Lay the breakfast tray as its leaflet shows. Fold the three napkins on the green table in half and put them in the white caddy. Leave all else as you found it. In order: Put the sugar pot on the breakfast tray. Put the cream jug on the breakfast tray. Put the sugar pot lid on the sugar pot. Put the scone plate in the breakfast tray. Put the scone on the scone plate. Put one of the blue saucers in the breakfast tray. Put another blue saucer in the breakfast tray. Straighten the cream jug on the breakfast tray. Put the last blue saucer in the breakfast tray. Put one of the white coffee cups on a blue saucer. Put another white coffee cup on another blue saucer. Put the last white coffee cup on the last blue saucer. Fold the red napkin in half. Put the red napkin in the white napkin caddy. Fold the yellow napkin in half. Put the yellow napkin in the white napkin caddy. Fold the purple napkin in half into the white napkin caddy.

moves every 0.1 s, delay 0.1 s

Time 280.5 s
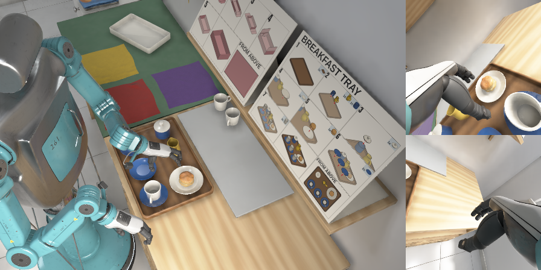C550 R443806399500600500597500477066t515506624i522587626m504587626e364800385 L463820479513599503403514480084t516503624i521404626m504404625e400799534

L531497542500504500500e508489536
L531497543500503500500e507488535
L531498543500503500500
L531499542500504500500
L531499542500504499500
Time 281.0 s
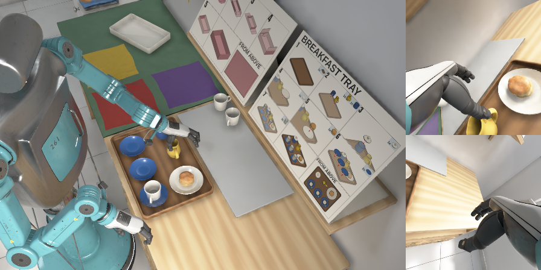C550 R443806399500600500597500477066t515506624i522587626m504587626e364800385 L478818500513599502402513487084t516503624i521404626m504404625e404794552

L530499542500504499500
L529500541500504500500
L528501540500504500500
L527502540500503500500
L527502539500503499500e506483519
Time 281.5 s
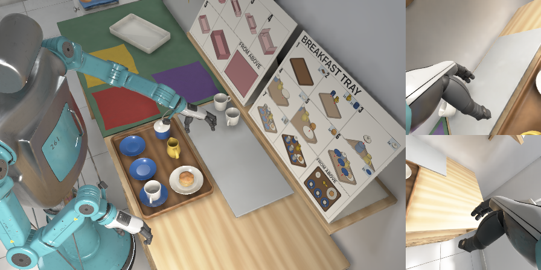C550 R443806399500600500597500477066t515506624i522587626m504587626e364800385 L494818522513599501401513495084t516503624i521404626m504404625e407786565

L527502539500504499500e507482517
L527503538500504500500
L527503536500504500500
L526504531500503500500
L526505525500502499500
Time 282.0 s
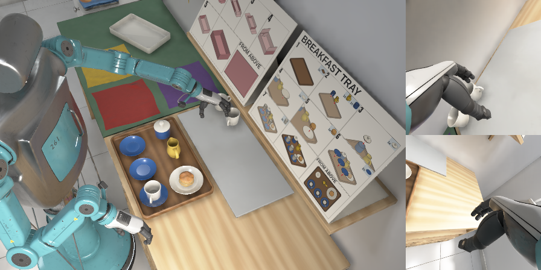C550 R443806399500600500597500477066t515506624i522587626m504587626e364800385 L506820540513599500401513500084t516503624i521404626m504404625e411778572

L525507519500502499500
L525508513
L523508509
L520509507
L514511506
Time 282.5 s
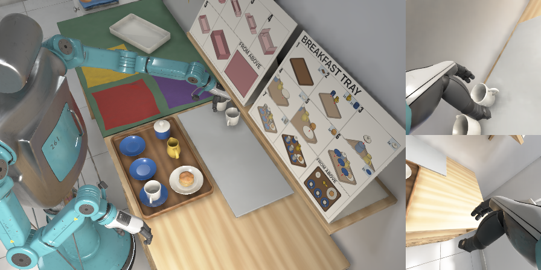C550 R443806399500600500597500477066t515506624i522587626m504587626e364800385 L521823551514599499401514504084t516503624i521404626m504404625e420774567

L509512504
L506513502500501500500
L503513501
L502511500
L501511500
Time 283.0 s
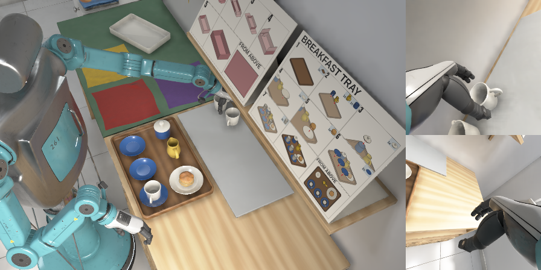C550 R443806399500600500597500477066t515506624i522587626m504587626e364800385 L526829553513599499401513505084t516503624i521404626m504404625e425773562

L501509500
L500508500
L500505500
L499503500
hold
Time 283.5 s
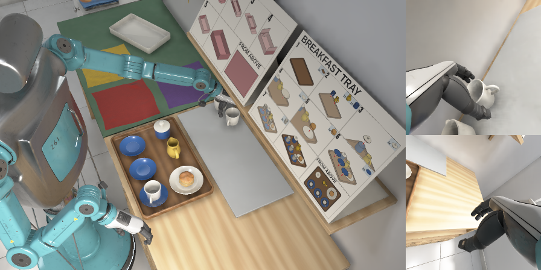C550 R443806399500600500597500477066t515506624i522587626m504587626e364800385 L526834553514599499401514505084t516503624i521404626m504404625e425774560

hold
hold
L500501500
L500502500
hold
hold
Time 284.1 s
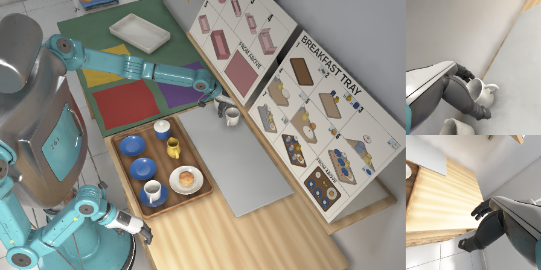C550 R443806399500600500597500477066t515506624i522587626m504587626e364800385 L526835553513599499401514505084t516503624i521404626m504404625e425774559

hold
L501500500500499500500t500495500i500504500m501505500
L501500501
L500500501t500495500i500504500m500505500
Lt499495500i500504500m500505500
Lt499495500i500504500m500505500
Lt500495500i500504500m500505500
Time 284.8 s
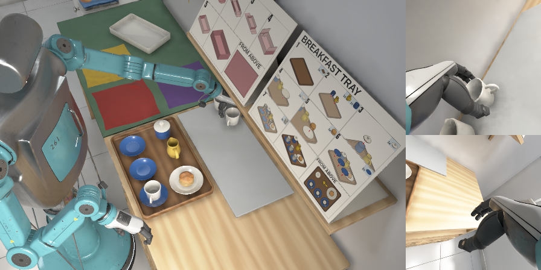C550 R443806399500600500597500477066t515506624i522587626m504587626e364800385 L526835553514599499401514504073t516497624i521409626m504410625e425774559

Lt500495500i500504500m500505500
Lt500496500i500504500m500505500
Lt500496500i500504500m500505500
Lt500496500i500504500m500505500
Lt500496500i500504500m500505500
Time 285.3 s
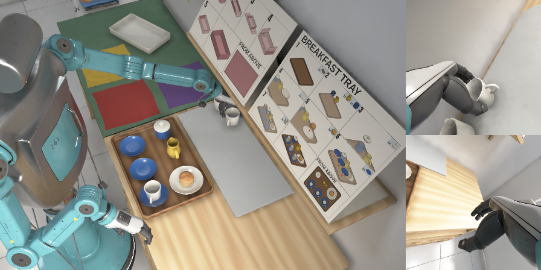C550 R443806399500600500597500477066t515506624i522587626m504587626e364800385 L526835553514599499401514504059t515490624i521415626m504417625e425774559

Lt500501500i500504500m499500500
Li500505500m500499500
Li500505500
Lt500493500i500503500m500503500
Lt501485499i500505499m500505499
Lt501480498i499509499m500507499
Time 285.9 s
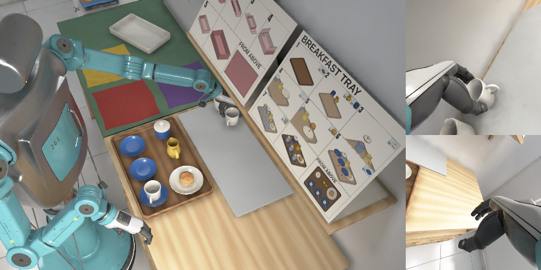C550 R443806399500600500597500477066t515506624i522587626m504587626e364800385 L526835553513599499401513504054t515489624i521420626m504420625e425774559

hold
Lt501482498i499512499m500508499
L500500500500500499500i500512498
hold
L500500500
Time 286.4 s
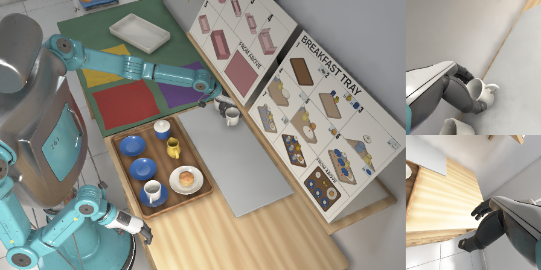C550 R443806399500600500597500477066t515506624i522587626m504587626e364800385 L526835553514599499401514504052t515487625i521421626m503421625e425774559

hold
L500499500
L500497500
L499495500
L497493499
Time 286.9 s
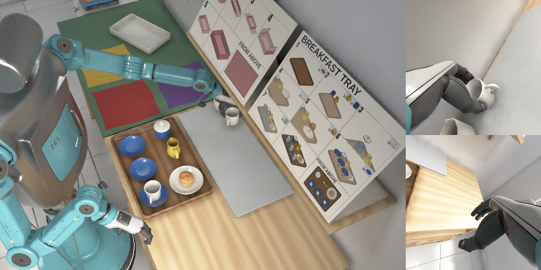C550 R443806399500600500597500477066t515506624i522587626m504587626e364800385 L526834553514599499401514504052t516488625i522421625m503421625e425774560

L495491497
L492489494500499500500
L488489490
L483487487500499500500
L479486485500499500500
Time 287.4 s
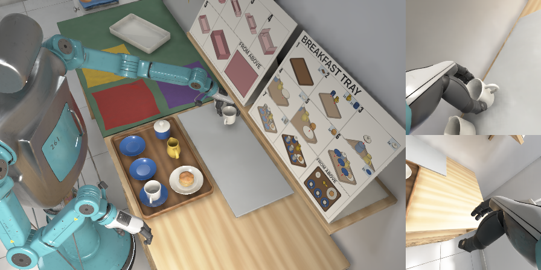C550 R443806399500600500597500477066t515506624i522587626m504587626e364800385 L522830551514599500401514503052t516488625i522421625m503421625e421776564

L477486482500498501500
L476486481
L474485480499498500500
L471486480499497500500
L469487478500497500500
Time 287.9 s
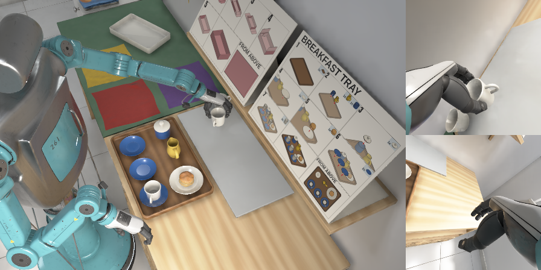C550 R443806399500600500597500477066t515506624i522587626m504587626e364800385 L509822541514599500401514500052t516488625i522421625m503421625e412779570

L469487477500497501500
L468487477500497501500e489504504
L467487477500497501500
L467489477500497500500
L467491476500497500500
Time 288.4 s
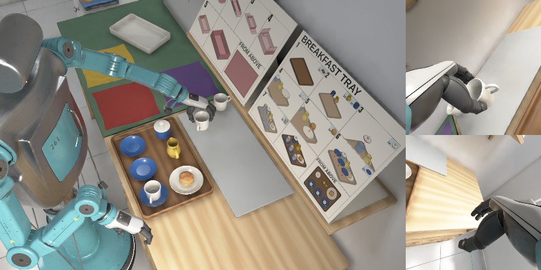C550 R443806399500600500597500477066t515506624i522587626m504587626e364800385 L492815529514599501401514494052t516488625i522421625m503421625e405782572

L467494476500497501500t500481497i499510499m501506499
L467496476500497501500
L468498477500497501500
L467500477500497501500
L467500477500497500500
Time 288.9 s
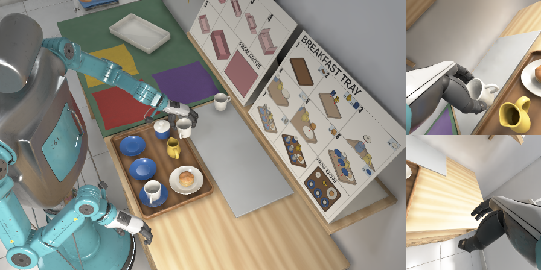C550 R443806399500600500597500477066t515506624i522587626m504587626e364800385 L475812517514599501402514488052t515487625i521421625m504421626e399788568

L467500476500497500500
L468500477500497501500
L469501478500497501500e494510484
L470502479500497500500
L472504480500498500500
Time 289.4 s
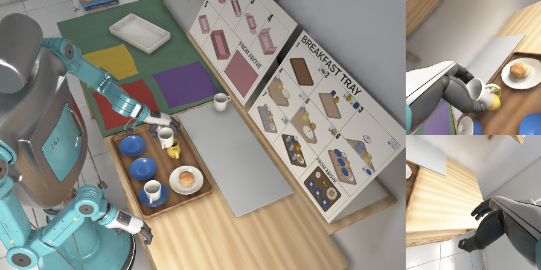C550 R443806399500600500597500477066t515506624i522587626m504587626e364800385 L459812505514599502403514483052t515487625i521421625m504420626e395794561

L475508482500498501500
L477510484501498501500
L478511485500498500500
L478512485500498500500
L480513486500498501500
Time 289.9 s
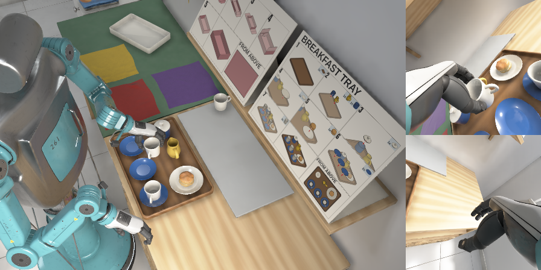C550 R443806399500600500597500477066t515506624i522587626m504587626e364800385 L446817496514599503403514479052t515487625i521421625m504420626e389799553

L482513487500498501500
L485513489500498500500
L487513491e493502497
L490514494
L494514496
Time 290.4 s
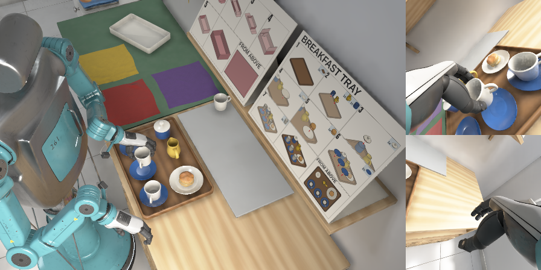C550 R443806399500600500597500477066t515506624i522587626m504587626e364800385 L438824490514599504404514476051t515487624i521421625m504420626e383801549

L496515497
L497513497
L498512499
L499509500
L499507500
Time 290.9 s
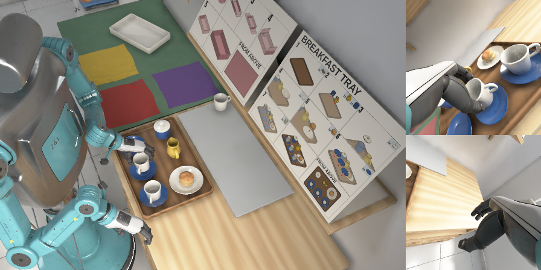C550 R443806399500600500597500477066t515506624i522587626m504587626e364800385 L436831489514599504404514476051t515487624i521421625m504420626e380802549

L500504500
L500502500
L500501500
hold
hold
hold
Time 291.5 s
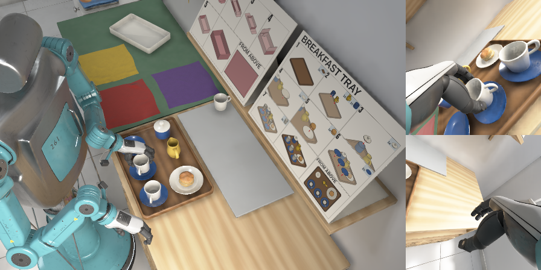C550 R443806399500600500597500477066t515506624i522587626m504587626e364800385 L436833489514599503404514476051t515487624i521421625m504420626e380801549

L500501500500500502500
L499501500499500503500
L499501500499500503500
L499502500
L500502500
L500502500
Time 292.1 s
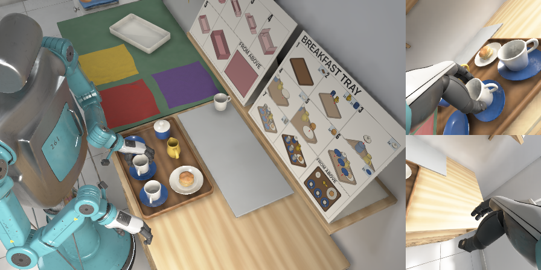C550 R443806399500600500597500477066t515506624i522587626m504587626e364800385 L436833489510599503403510476051t515487624i521421625m504420626e380802549

L500502501
L499502501
L500502500t502482498m500508498
L500502499
L500502500
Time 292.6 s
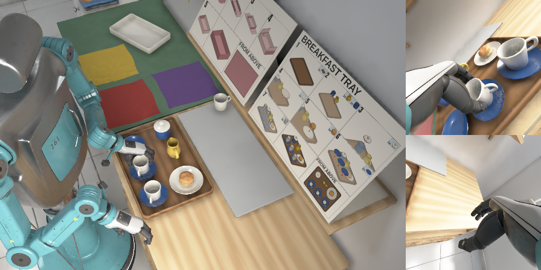C550 R443806399500600500597500477066t515506624i522587626m504587626e364800385 L435834489510599503404510476051t515487624i521421625m504420626e379801549

L500502500
L500500500
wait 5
Lt500486498i499508499m501506499
Lt500495500i500503500m500502500
Lt500501500i500499500m500499500
Lt500501500i500499500m500499500
Lt500501500i500498500m500498500
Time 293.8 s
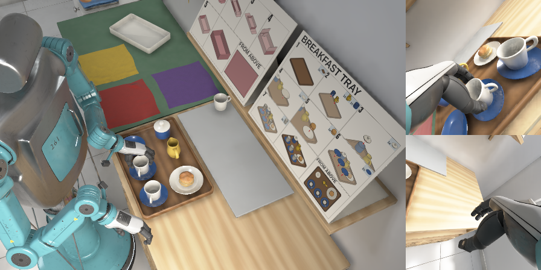C550 R443806399500600500597500477066t515506624i522587626m504587626e364800385 L435835489510599503404510476054t516488625i521420626m504420626e379801549

Lt500502500i500498500m500498500
Lt500505500i500495500m500495500
Lt500509500i500490500m500490500
Lt500513500i500486500m500487500
Lt500510500
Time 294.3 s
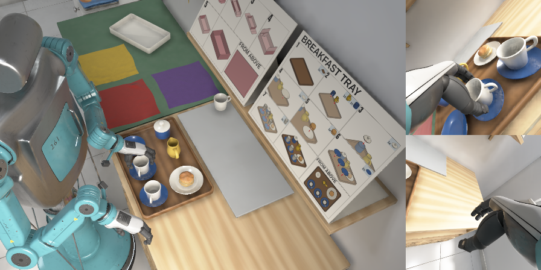C550 R443806399500600500597500477066t515506624i522587626m504587626e364800385 L435835489510599503403510476069t516495625i521411626m504411626e379802549

hold
hold
hold
Lt500499500
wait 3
L500498500
L500496500
L500493500
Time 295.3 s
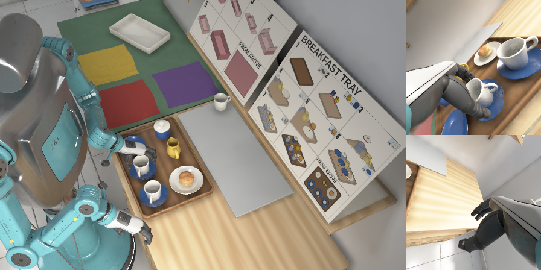C550 R443806399500600500597500477066t515506624i522587626m504587626e364800385 L435834489510599502403510476083t516502625i521404626m504404626e379802549

L500491500
L501488501
L502485502500499500500
L505484507500498500500
L510484512499496499500
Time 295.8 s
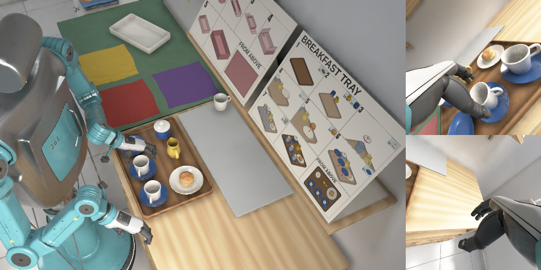C550 R443806399500600500597500477066t515506624i522587626m504587626e364800385 L436828490510599502404510475083t516502625i521404626m504404626e380802548

L515484518499495499500
L519484523498493499500
L523486527498491499500e511495512
L526489530498490499500
L529492533498489500500
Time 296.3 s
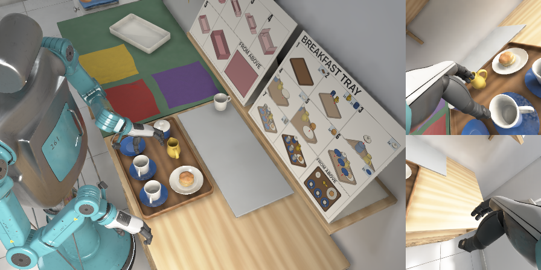C550 R443806399500600500597500477066t515506624i522587626m504587626e364800385 L445821501511599501408511463083t516502625i521403626m504404626e384800552

L532495536497488500500
L533497537497486499500
L534497538497486499500
L534498538497486499500e513493508
L535498538497486499500
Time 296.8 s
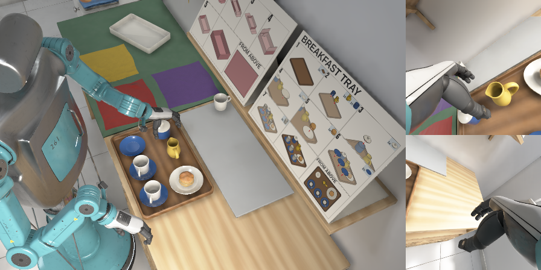C550 R443806399500600500597500477066t515506624i522587626m504587626e364800385 L460818518512599498417509445083t516502625i521403626m504404626e388797557

L534498538498486498500
L533499537498486498500
L533501536498486498500
L532502535497486499500
L532502535498486499500e519493499
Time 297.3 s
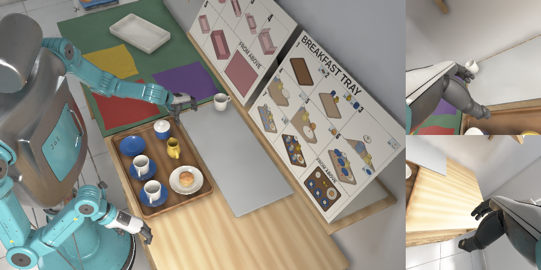C550 R443806399500600500597500477066t515506624i522587626m504587626e364800385 L479818539514599496436506424083t516502625i521403626m504404626e396795559

L531502534498486498500e520491499
L531502534498486498500e521491498
L531503534498486498500
L530503532499487498500
L528504530499489498500
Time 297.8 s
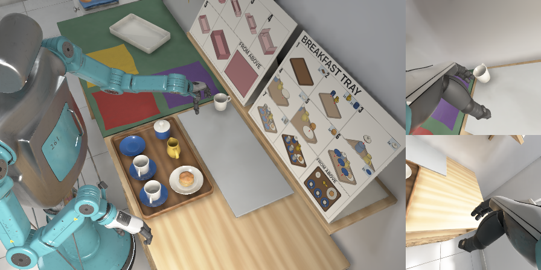C550 R443806399500600500597500477066t515506624i522587626m504587626e364800385 L496819557518598496457504410084t516502625i521403626m504404626e406790557

L524505527499491498500
L522505525500492498500
L519506522500494499500
L517507519500495499500
L515508516500496499500
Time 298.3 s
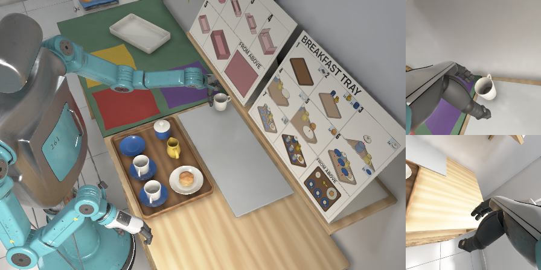C550 R443806399500600500597500477066t515506624i522587626m504587626e364800385 L508822570520598497471503404084t516502625i521403626m504404626e417785555

L512509512501497499500
L509511508501498499500
L506512505
L504512502
L503511501
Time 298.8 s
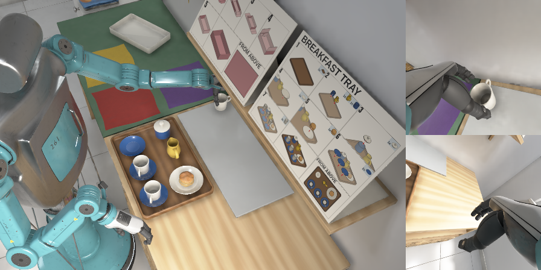C550 R443806399500600500597500477066t515506624i522587626m504587626e364800385 L513828575521598498475504403084t516502625i521403626m504404626e422781553

L502511500
L501510500
L501509500
L501507500
L500504500
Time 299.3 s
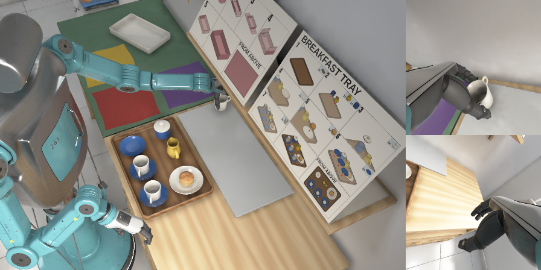C550 R443806399500600500597500477066t515506624i522587626m504587626e364800385 L514832575521598498475504403084t516502625i521403626m504404626e423781551

hold
hold
L500501500
L500502500
hold
hold
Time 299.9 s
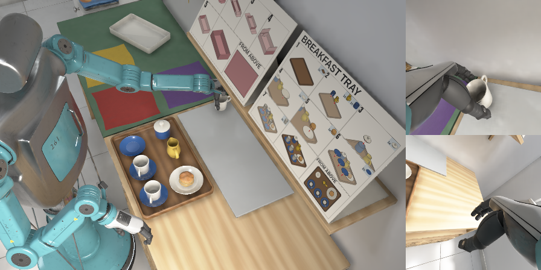C550 R443806399500600500597500477066t515506624i522587626m504587626e364800385 L514834575521598498475504403084t516502625i521403626m504404626e423781551

hold
L500502499500499500500t500496500i500504500m501504500
L500503499
Li500504500m500504500
Lt499497500i500504500m500505500
Lt499497500i500504500
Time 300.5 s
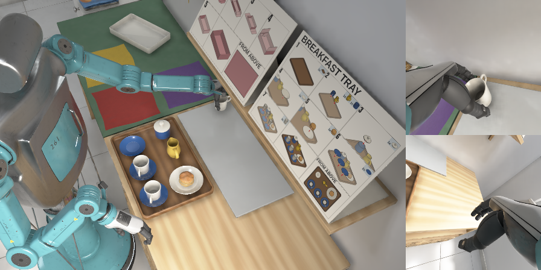C550 R443806399500600500597500477066t515506624i522587626m504587626e364800385 L514835575521598499475504403076t516499625i521407626m504408626e424781550

Lt500497500i500504500m500505500
Lt500497500i500504500m500505500
Lt500497500i500504500m500505500
Lt500497500i500504500m500505500
Lt500497500i500504500m500505500
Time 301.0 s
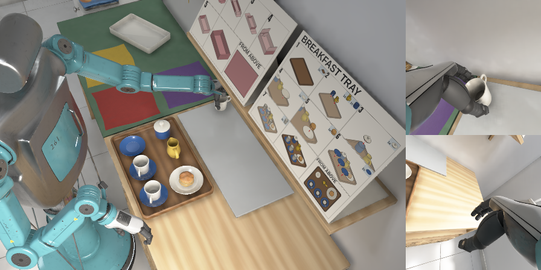C550 R443806399500600500597500477066t515506624i522587626m504587626e364800385 L514835575521598499475504403065t515495625i521414626m504415626e424781550

Lt500497500i500504500m500505500
Lt500496500i500504500m500506500
Li500505500m500506500
Lt500496500i500505500m500501500
Lt500501500i500505500
